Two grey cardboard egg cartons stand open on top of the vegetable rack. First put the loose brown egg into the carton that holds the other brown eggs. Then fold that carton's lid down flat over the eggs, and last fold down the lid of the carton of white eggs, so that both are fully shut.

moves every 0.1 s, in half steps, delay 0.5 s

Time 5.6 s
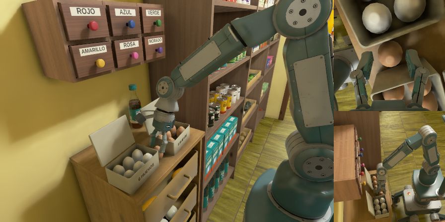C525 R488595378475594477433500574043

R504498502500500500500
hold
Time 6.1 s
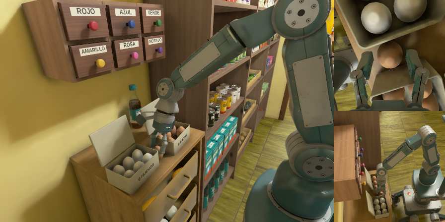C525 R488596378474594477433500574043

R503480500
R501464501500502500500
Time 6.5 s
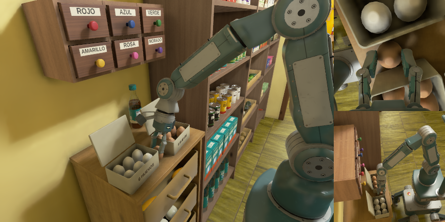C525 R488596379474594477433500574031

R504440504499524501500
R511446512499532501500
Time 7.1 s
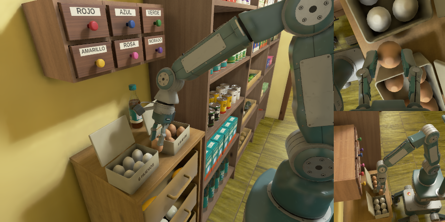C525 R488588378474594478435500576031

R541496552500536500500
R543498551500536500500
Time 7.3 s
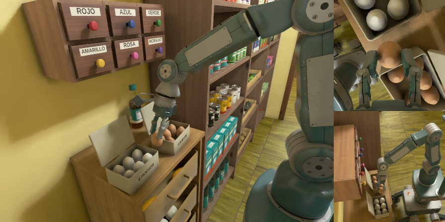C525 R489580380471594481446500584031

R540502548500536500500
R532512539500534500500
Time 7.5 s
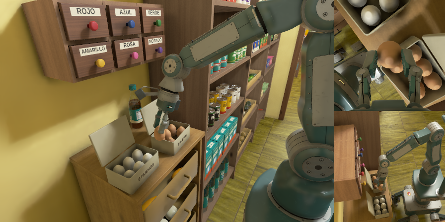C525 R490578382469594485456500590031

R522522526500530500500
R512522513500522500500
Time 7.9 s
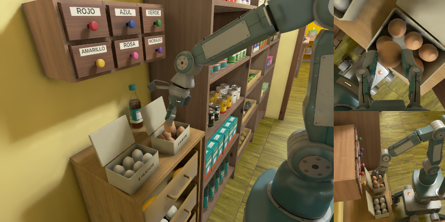C525 R500577394466594494485501599031

R501502499500504500500
hold
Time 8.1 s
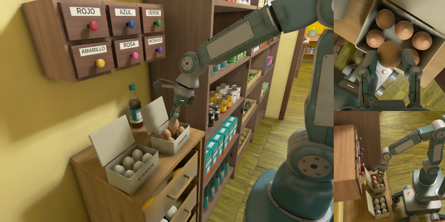C525 R503579398466594499498501600031

hold
R501508501
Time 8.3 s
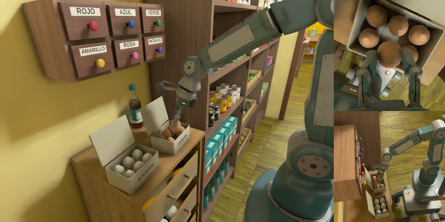C525 R504582400466594502507501600031

R503520503
R503528503501500501500
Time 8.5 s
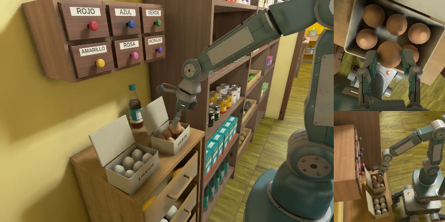C525 R505583400466594503511500599031

R503532500
R501530499
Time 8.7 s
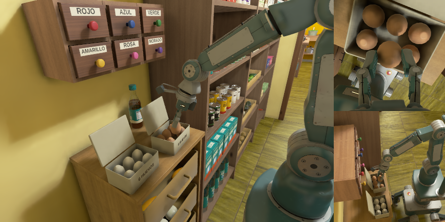C525 R504583400466594503511500599031

R503524500
R503518500
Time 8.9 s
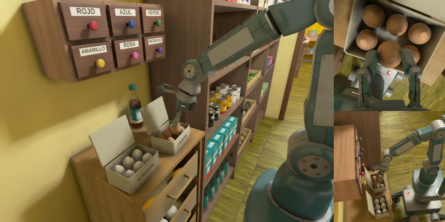C525 R504584400466594504511500599031

R503512500
R503506500
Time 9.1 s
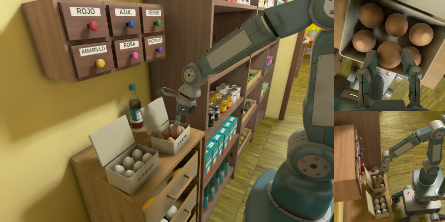C525 R504588400466594504511500599031

R503500500
hold
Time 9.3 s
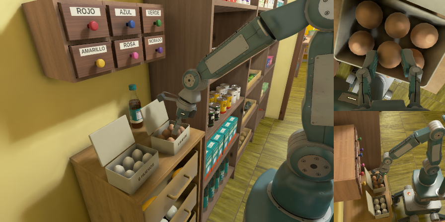C525 R505591400466594504511500599031

hold
R503500500499500499504
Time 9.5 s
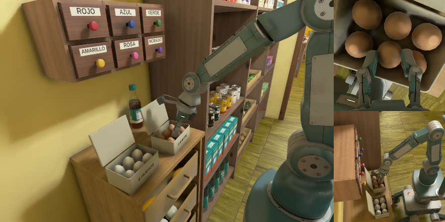C525 R505594400466594504511500599031

hold
R503492500
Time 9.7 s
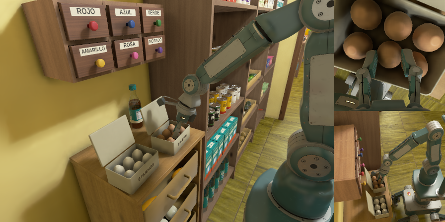C525 R504595400466594504511500599031

R501478501
R501464501501500504500
R500452503503502511500
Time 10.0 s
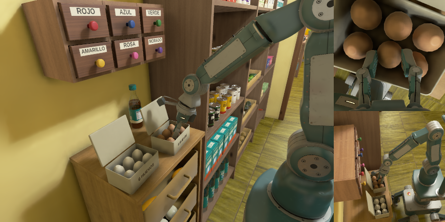C525 R504595400465594504511500599031

R494444506504504521500
R486442511506506530500
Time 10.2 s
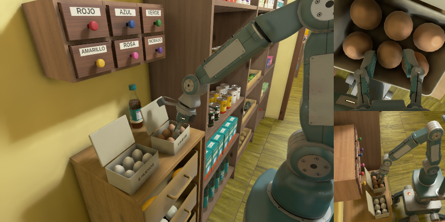C525 R505595400466594504511500599035

R478442515508506534465
R476444518506506536500
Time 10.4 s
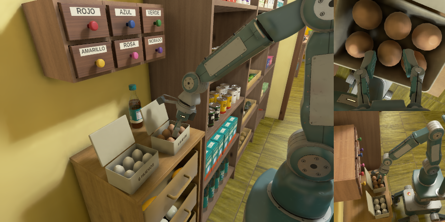C525 R504592400466594504511500599035

R471446519506508536500
R471446519506508536500
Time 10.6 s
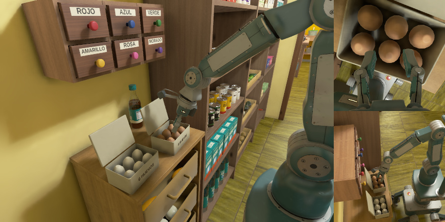C525 R504589400462593505512500599035

R473446518506506536500
R474452519505506534500
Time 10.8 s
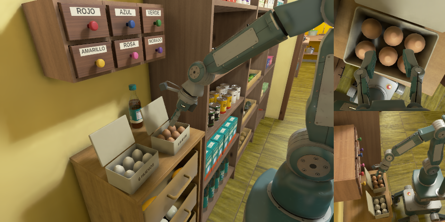C525 R502583401453588508514499599035

R474460519505506531500
R468472519505506526500
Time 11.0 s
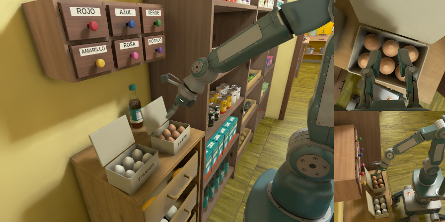C525 R499575404439578512517499598015

R463486522504504518500
R456506523
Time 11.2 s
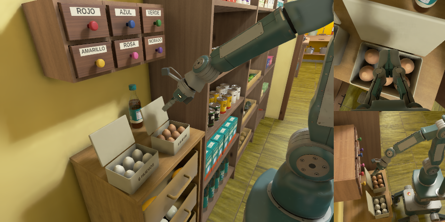C525 R495570406430569515520499598000

R456518523
R464518517
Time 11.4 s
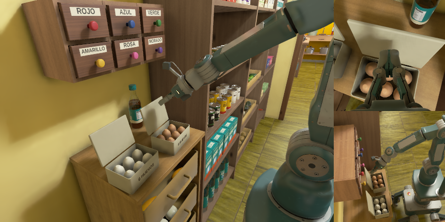C525 R492565408422560518522500597000

R480512511
R493504504
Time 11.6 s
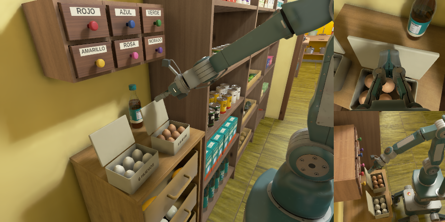C525 R488563410418553521525500597000

hold
hold
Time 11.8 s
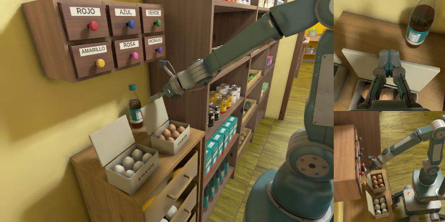C525 R483565412417551521525500597000

R513494496
R524492488499498499500
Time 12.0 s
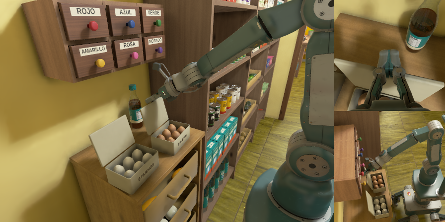C525 R480566414417551521525500597000

R542492477499496496500
R556494469499494493500
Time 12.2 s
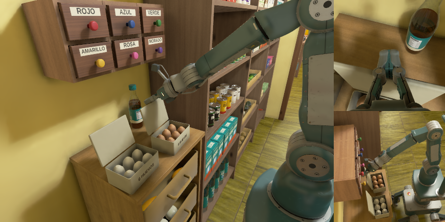C525 R478567414417551521525500597000

R567502464499492490500
R570514464499492487500
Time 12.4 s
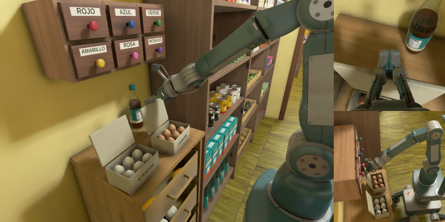C525 R478567414417551521525500597000

R566526465498492486500
R562536466498492486500
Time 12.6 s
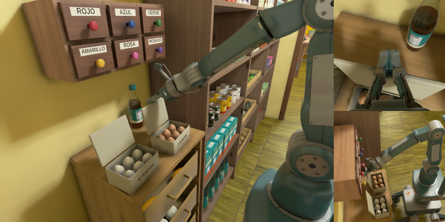C525 R480567413417551521524500597000

R555548470498490486500
R546556476498490486500
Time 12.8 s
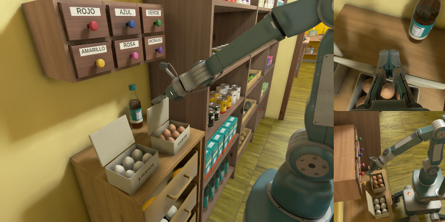C525 R486566410417553519522500598000

R532556484497492489500
R520548489497492489500
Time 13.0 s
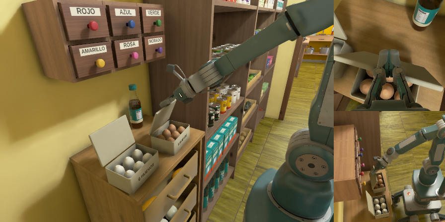C525 R495568405420558515518499598000

R511536495499494490500
R507524499500496494500
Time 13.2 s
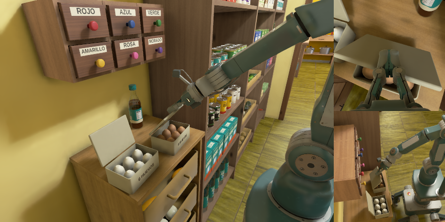C525 R500572402422561513516500599000

R504514499
R503506500
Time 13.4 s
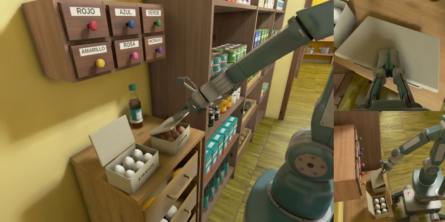C525 R505578399425565510512500599000

R501502501
R501502501
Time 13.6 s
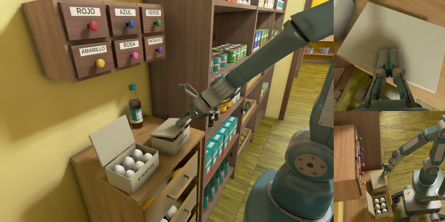C525 R508585398428569506509500600000

hold
hold
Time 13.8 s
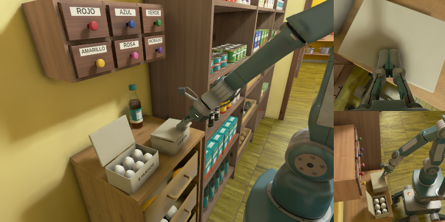C525 R508587397429570506508500600000

R501492501
R500476500
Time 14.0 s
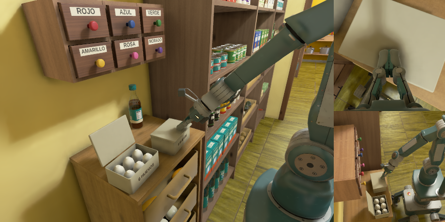C525 R508588397429570506508500600000

R490450496503496503500
R478434488507490507500
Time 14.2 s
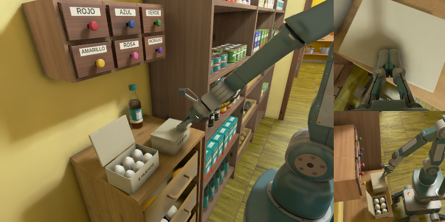C525 R508588397429570506508500600000

R451440472511486509500
R425452456514482512500
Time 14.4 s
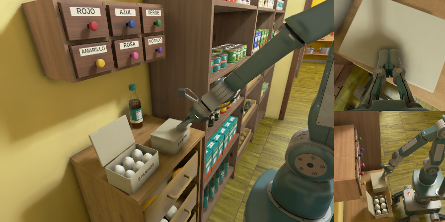C525 R508588397429570505508500600000

R411458450512482513500
R409460448512482513500
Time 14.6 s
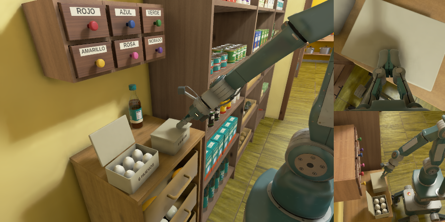C525 R508585397429570505507500600000

R412460448514480514500
R412458448514480514500
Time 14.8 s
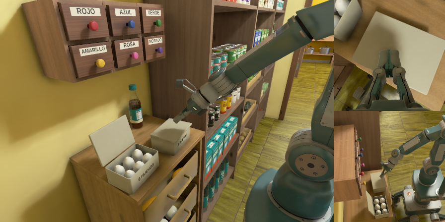C525 R504578395427568505503496600000

R411458450514482514500
R412462451512482513500
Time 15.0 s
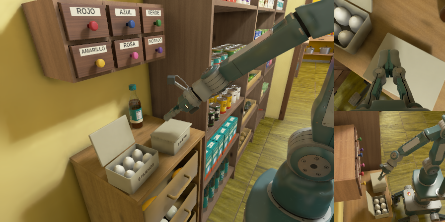C525 R495573390424564503496491600000

R417474463511484512500
R424490478508488509500
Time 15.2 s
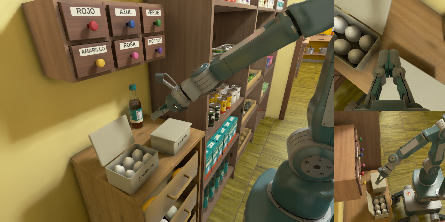C525 R485569385421561501490486598000

R434508497506494506500
R446522510
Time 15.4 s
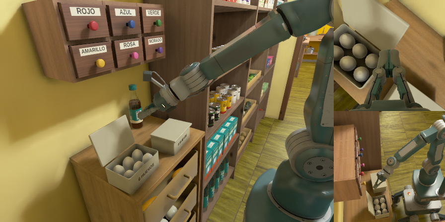C525 R475565379418557498484480597000

R463522513
R477514511
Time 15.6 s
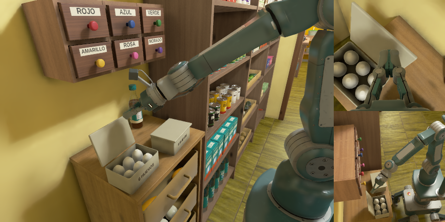C525 R465561374415553495479475594000

R499504501499500499500
R521496491496500498500
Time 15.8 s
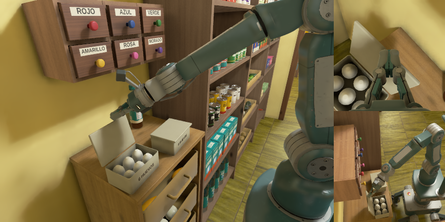C525 R457561372414551493476471593000

R544494477493502496500
R560496468490504493500
